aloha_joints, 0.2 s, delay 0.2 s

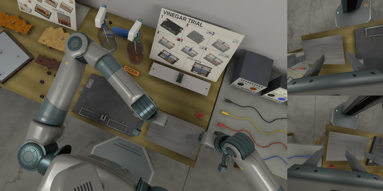R joints 140 81 -121 137 -64 85 -125, 364 -342 90, 0 24 -97, 0 97 24, 90. L joints 102 5 -82 121 -83 79 -62, 368 -136 89, 1 -25 -97, 0 97 -25, 90. Torso joints 596. Base. Camera 236 -123 974, 25 11 -96, 38 -92 0
[1.779, 0.087, -1.429, 2.120, -1.441, 1.375, -1.075, 0.70, 2.437, 1.410, -2.120, 2.391, -1.119, 1.487, -2.178, 0.70, 0.596, 0.000, 0.000, 0.000]

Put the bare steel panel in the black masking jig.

[1.764, 0.084, -1.436, 2.135, -1.457, 1.361, -1.057, 0.70, 2.421, 1.417, -2.126, 2.401, -1.133, 1.463, -2.179, 0.70, 0.596, 0.000, 0.000, 0.000]
